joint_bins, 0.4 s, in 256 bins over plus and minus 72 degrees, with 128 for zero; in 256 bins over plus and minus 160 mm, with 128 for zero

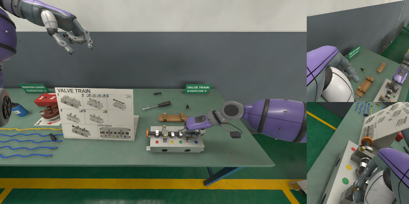R joints 91 67 -102 110 110 -40 -55, 378 -178 109, 1 5 -100, 17 98 5, 0, tips 18 35 106, 19 56 108, 6 45 63, -10 43 56. L joints 91 41 -20 73 102 -111 13, 461 224 488, -40 -49 -77, -77 64 0, 25, tips 15 -19 125, 15 -75 125, 6 -43 74, -10 -40 66. Torso joints 513. Base. Head 0 42. Camera 117 0 574, 74 0 -67, 0 -100 0

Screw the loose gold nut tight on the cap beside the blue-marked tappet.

129 128 127 129 126 128 130 23 128 123 129 127 134 128 128 128 130 128 128 130 128 128 128 128 128 128 128 66 128 128 128 128 128 128 128 128 128 128 128 128 128 128 128 128 128 128
